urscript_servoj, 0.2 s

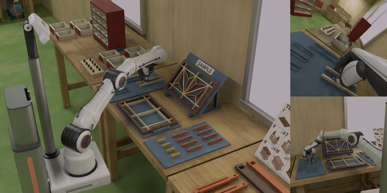R joints -34 54 44 20 77 -96, 625 558 24, -1 10 -99, -10 99 10, 12, tips 21 50 177, 34 83 179, 9 83 178, -14 57 94, -30 55 85. Torso joints 329. Base. Camera -160 -1535 1233, 30 80 -51, 93 -36 -2
servoj([-0.5881, 0.9420, 0.7640, 0.3438, 1.3455, -1.6767])
rq_move(233)
set_thumb([0.021, 0.050, 0.177])
set_index([0.034, 0.083, 0.179])
set_middle([0.009, 0.083, 0.178])
set_ring([-0.014, 0.057, 0.094])
set_little([-0.030, 0.055, 0.085])
set_torso([0.329])
set_base([0.000, 0.000, 0.0000])

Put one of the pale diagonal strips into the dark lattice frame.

rq_move(248)
set_thumb([0.021, 0.055, 0.177])
set_index([0.034, 0.077, 0.179])
set_middle([0.009, 0.079, 0.178])
set_ring([-0.014, 0.057, 0.093])
